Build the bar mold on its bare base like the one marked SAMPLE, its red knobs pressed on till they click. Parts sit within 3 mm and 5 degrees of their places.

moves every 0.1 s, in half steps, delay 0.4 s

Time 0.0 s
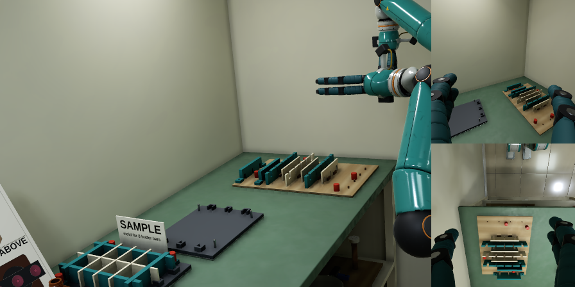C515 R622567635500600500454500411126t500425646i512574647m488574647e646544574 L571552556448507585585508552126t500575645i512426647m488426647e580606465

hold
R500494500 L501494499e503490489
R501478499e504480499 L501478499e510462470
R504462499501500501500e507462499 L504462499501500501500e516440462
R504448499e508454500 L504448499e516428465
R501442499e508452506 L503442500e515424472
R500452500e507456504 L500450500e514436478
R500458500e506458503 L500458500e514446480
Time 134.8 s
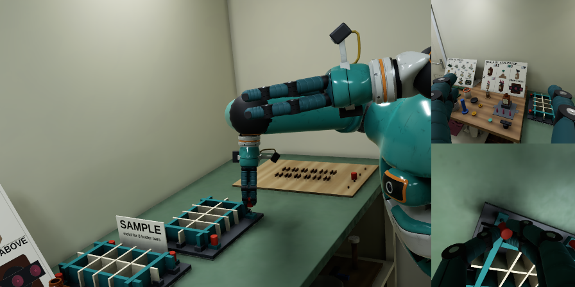C515 R509630589490599486491485402005t500489644i512512646m488510646e513557525 L513532432403507521522508597126t500575645i512426647m488426647e600576371

R500510500e493502521
R499508499i500480490e499506504
R501512499
R500510500
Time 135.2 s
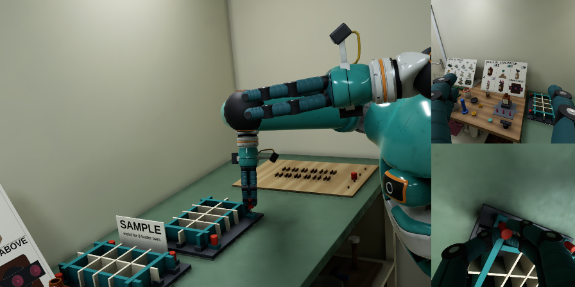C515 R510632590494596473495473404005t500489644i512512646m488510646e509556534 L513532432403508521522508597126t500575645i512426647m488426647e600576371

R501512501
R500508500
hold
hold
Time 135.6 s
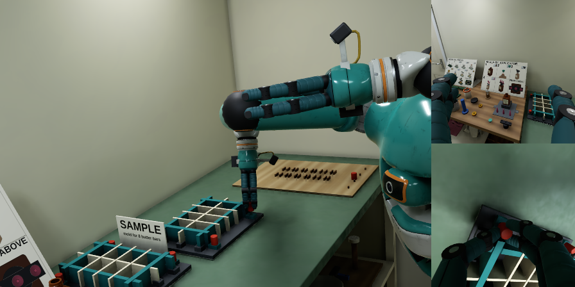C515 R510634589494596473495473404005t500489644i512512646m488510646e509557534 L513532432403507521522508597126t500575645i512426647m488426647e600576371

R500506500
R500512500
R500516500
R501516501
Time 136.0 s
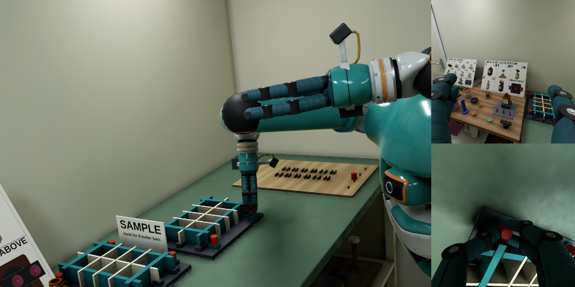C515 R509635589494596473495473404005t500489644i512512646m488510646e509558534 L513532432403507521522508597126t500575645i512426647m488426647e600576371

R501516501
Rt500519490
R501502501
R501492501
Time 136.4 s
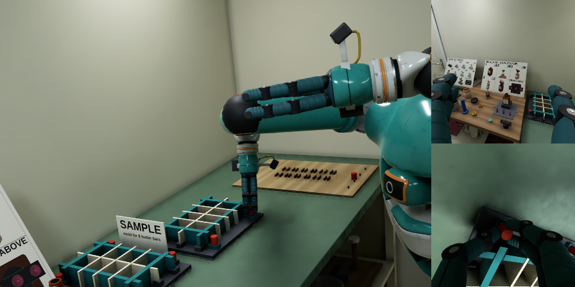C515 R509636589494596473496473404005t500489644i512512646m488510646e508559535 L513532431403507521522508597126t500575645i512426647m488426647e600576371

R501492501
hold
hold
R501494501
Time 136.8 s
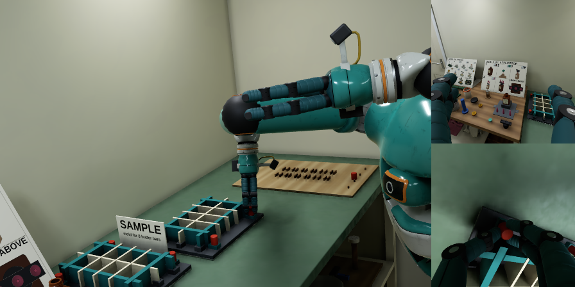C515 R509636589494596473495473404005t500489644i512512646m488511646e508559535 L513533432403507521522508597126t500575645i512426647m488426647e600576371

Rt500515493i500484493m500487495
R501496501t500505498i500494498m500495498
R501498501t500499500i500501500m500501500
Rt500498500i500502500m500502500
Rt500497500i500503500m500503500
hold
Ri500501499m500501499
hold
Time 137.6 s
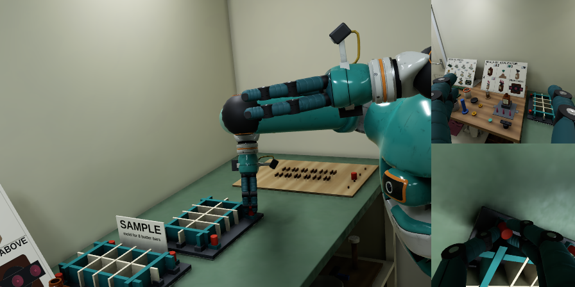C515 R509636589494596473495473404009t500487644i512514646m488512646e509559534 L513532432403507521522508597126t500575645i512426647m488426647e600576371

hold
R500478500i500501500m500501499
R503454503
R514432509503500500500t500499500m500502500
R529428519506502497500t500497501i500501501m500502501
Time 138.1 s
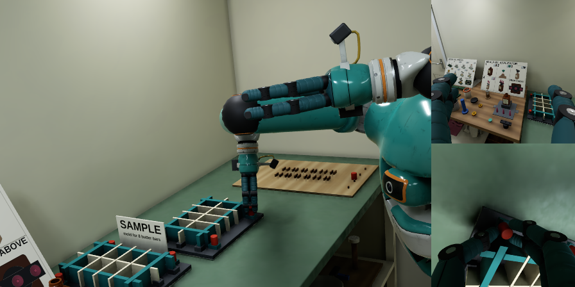C515 R509636589494596473495473404014t500485644i512516646m488515646e509559535 L513532432403507521522508597126t500575645i512426647m488426647e600576371

R552450536513504496500m500502501
R573480549518506496500t500497501i500501501e495492521
R583496556521506493500
R584500558523506492500
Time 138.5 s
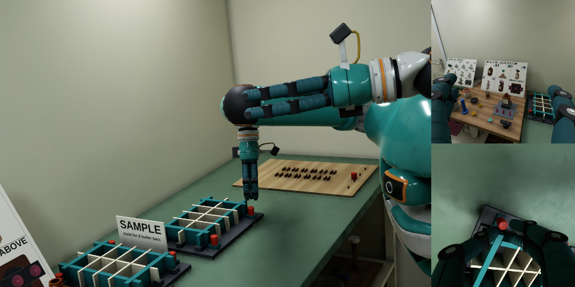C515 R513623591494597475495475403016t500484645i512517646m488517646e510551534 L513532432403507521522508597126t500575645i512426647m488426647e600576371

R585500556523506492500t500499500
R585500556521506493500
R584500558513506496500
R585502559504508499500
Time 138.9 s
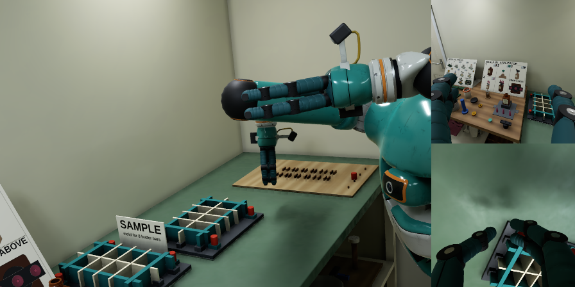C515 R529620603497599490490490401019t500481645i512518647m488518646e508552539 L513532432403507521522508597126t500575645i512426647m488426647e600576371

R587502561501508499500
R585500559501506499500e507488622
R585498559500506500500
R587500558500506500500
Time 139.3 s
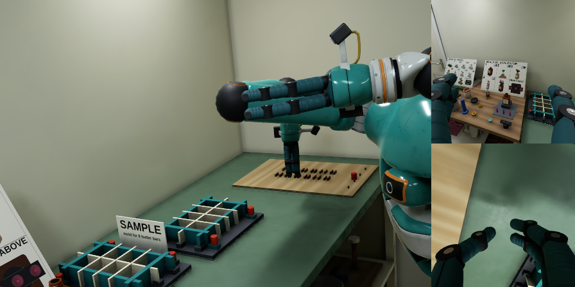C515 R548620616500600500484500401020t500481645i512518647m488518646e505553556 L513532432403507521522508597126t500575645i512426647m488426647e600576371

R587502558501506499500
R585500559501506499500
R584500558501508499500
R583502556501508499500
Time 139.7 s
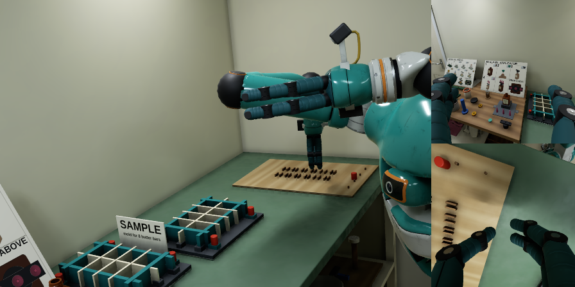C515 R566620628500600500480499402020t500481645i512518647m488518646e509551584 L513532432403507521522508597126t500575645i512426647m488426647e600576371

R574512551501506499500
R564524543501504499500
R542536529
R521544516
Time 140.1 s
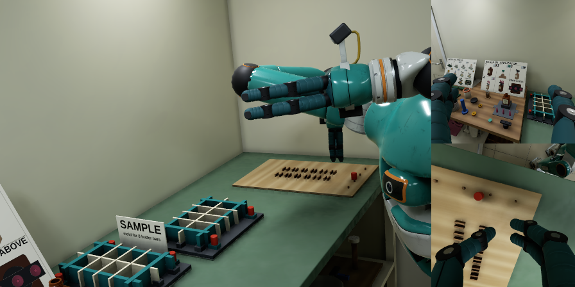C515 R584621641500600500475500403020t500481645i512518647m488518646e520550606 L513532432403507521522508597126t500575645i512426647m488426647e600576371

R507540507
R501530501
R500516500
hold
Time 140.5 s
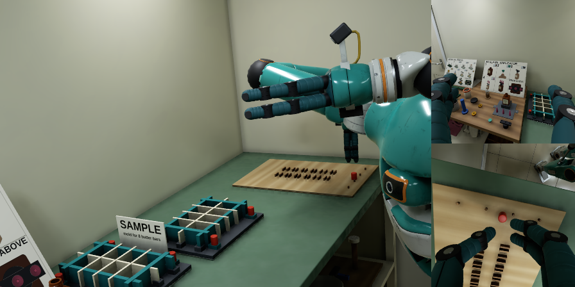C515 R594628648500600500473500404020t500481645i512518647m488518646e529550617 L513532432403507521522508597126t500575645i512426647m488426647e600576371

hold
hold
R499510499
R499520499
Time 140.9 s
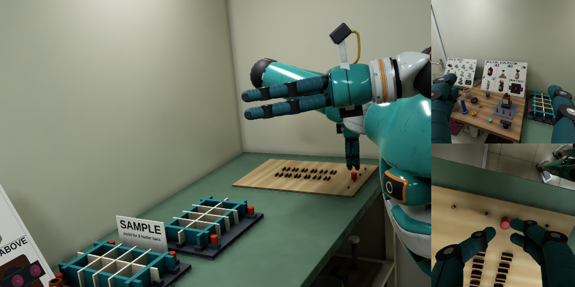C515 R594632648501600500473500404020t500481645i512518647m488518646e531550618 L513532432403507521522508597126t500575645i512426647m488426647e600576371

R500528500
R500530500
R500524500
R500516500
hold
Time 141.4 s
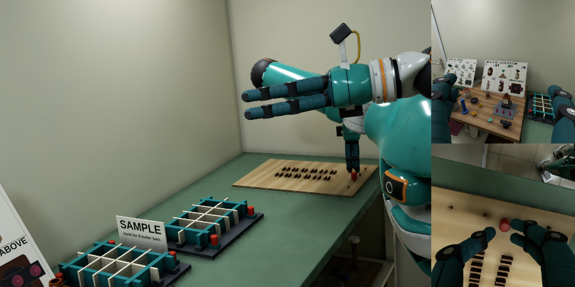C515 R594635648501600500473500404020t500481645i512518647m488518646e531550619 L513532432403507521522508597126t500575645i512426647m488426647e600576371

hold
hold
Rt500505500i500495500m500496501
hold
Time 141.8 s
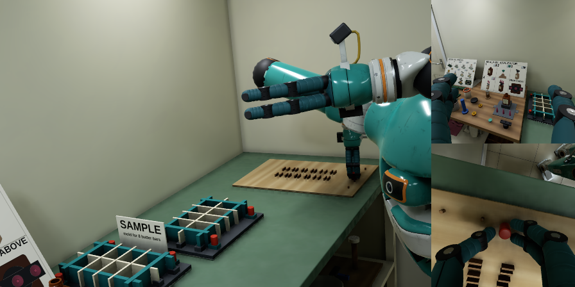C515 R594639648501600500473500404020t500481645i512518647m488518646e533550620 L513532432403507521522508597126t500575645i512426647m488426647e600576371

Rt500505500i500494500m500495500
Rt500505500i500494500m500494500
Rt500501500i500494500m500494500
Rt500504498i500496498m500496498
R500502500t500514493i500490495m500490495
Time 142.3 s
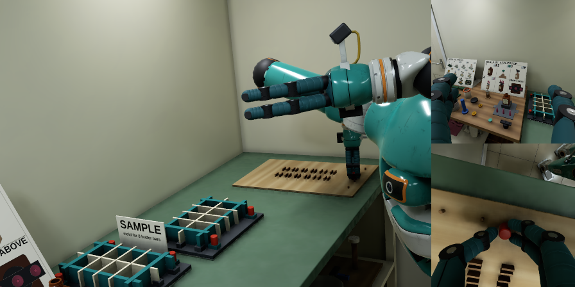C515 R594639648501600500473501404012t500485645i512514647m488514647e532550620 L513532432403507521522508597126t500575645i512426647m488426647e600576371

Rt500523488i500485492m500484492
Rt500525486i500483491m500482491
Rt500524488i500483492
Rt500523488m500482491
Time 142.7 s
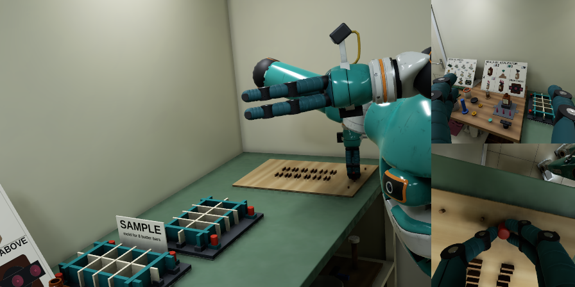C515 R594639648501600500473501404008t500486645i512510646m488512647e532550620 L513532432403507521522508597126t500575645i512426647m488426647e600576371

hold
hold
R500476500
R497448500
R485426496500502500500
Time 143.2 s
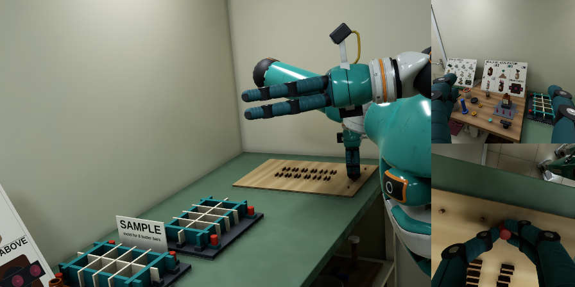C515 R594639648501600500473501404005t500488644i512510646m488511646e533550620 L513532432403507521522508597126t500575645i512426647m488426647e600576371

R466420488500506500500
R435446479500510500500
R407478473500514500500
R394496469499518501500
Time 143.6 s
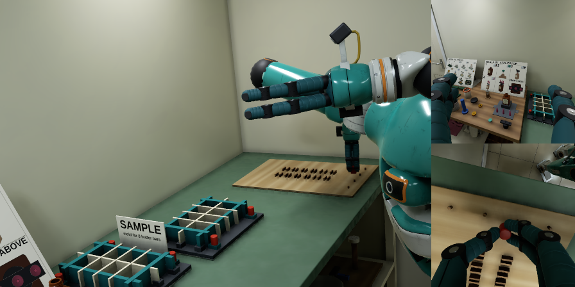C515 R593630647501600501472501404005t500488644i512510646m488511646e529550616 L513532432403507521522508597126t500575645i512426647m488426647e600576371

R393500467499520501500
R393502467499518501500
R393500467499518501500
R394500469500518500500
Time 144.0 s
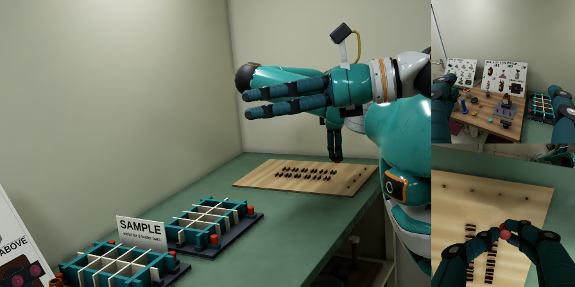C515 R575622642501600501463501407005t500488644i512510646m488511646e516551600 L513532432403507521522508597126t500575645i512426647m488426647e600576371

R394500469500518500500
R394500469500518503500
R393500470500520503500
R393500467499520501500
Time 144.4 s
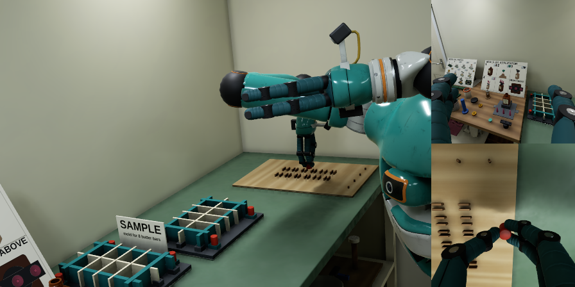C515 R553622635501600500450501413005t500488644i512510646m488511646e507553578 L513532432403507521522508597126t500575645i512426647m488426647e600576371

R393500467500518500500
R394500469500518500500
R394500469500518503500
R396500470500518503500
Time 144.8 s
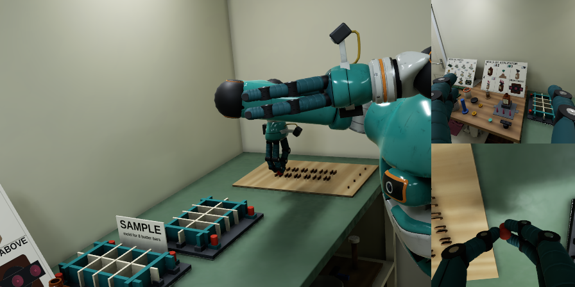C515 R530623628501600500439501421005t500488644i512510646m488511646e505555559 L513532432403507521522508597126t500575645i512426647m488426647e600576371

R394500469499520501500
R394500469500520500500
R396500467501518501500
R401500470500518503500
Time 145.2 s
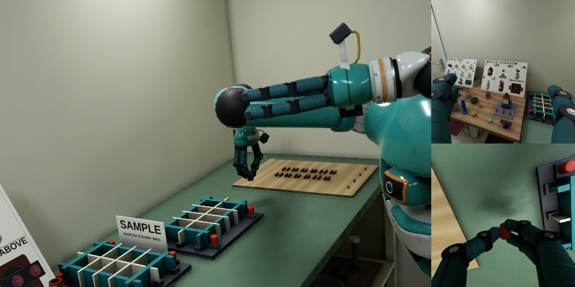C515 R507623622501600501429501430005t500488644i512510646m488511646e505558548 L513532432403507521522508597126t500575645i512426647m488426647e600576371

R411502472500516503500
R430514479500512503500
R449526485499508501500
R470530492
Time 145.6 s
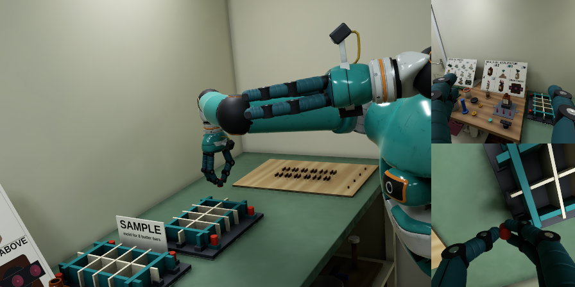C515 R484623615501600501420501440005t500488644i512510646m488511646e506561544 L513532432403507521522508597126t500575645i512426647m488426647e600576371

R487528498
R497518500501500501500
hold
hold
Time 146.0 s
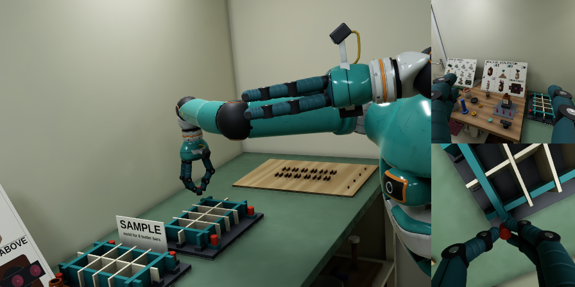C515 R473627611501600500416500445005t500488644i512510646m488511646e505565545 L513532432403507521522508597126t500575645i512426647m488426647e600576371

hold
hold
R500500500t500522489m500481491
R500504500497502500500
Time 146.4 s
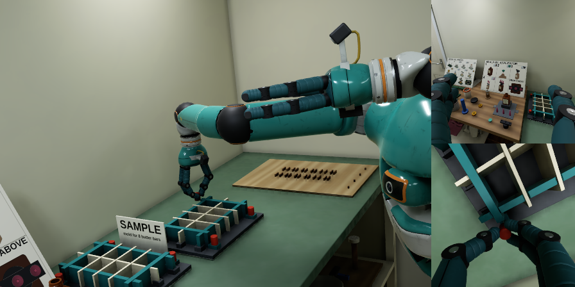C515 R472630611500600501416500445005t500488644i512510646m488511646e505566545 L513532432403507521522508597126t500575645i512426647m488426647e600576371

R500508500
R500512500497502500500
R500512500497502500500
R500510500
R500510500
R500510500
